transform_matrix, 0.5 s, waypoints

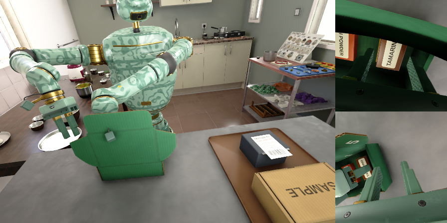R 560 -228 169, 31 23 -92, -13 -95 -28, 34. L 571 -78 76, 0 -1 -100, 0 -100 1, 59. Base. Camera 1055 114 509, -87 1 -50, 5 100 -7
right matrix: 0.943 -0.131 0.306 0.560 -0.208 -0.950 0.234 -0.228 0.260 -0.284 -0.923 0.169; gripper: 0.034
left matrix: 1.000 0.003 0.005 0.571 0.003 -1.000 -0.007 -0.078 0.005 0.007 -1.000 0.076; gripper: 0.059
base: 0.000 0.000 0.000

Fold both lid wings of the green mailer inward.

right matrix: 0.900 -0.387 0.203 0.593 -0.432 -0.720 0.543 -0.219 -0.064 -0.576 -0.815 0.201
left matrix: 0.968 0.249 0.036 0.572 0.251 -0.949 -0.191 0.030 -0.014 0.193 -0.981 0.165; gripper: 0.052
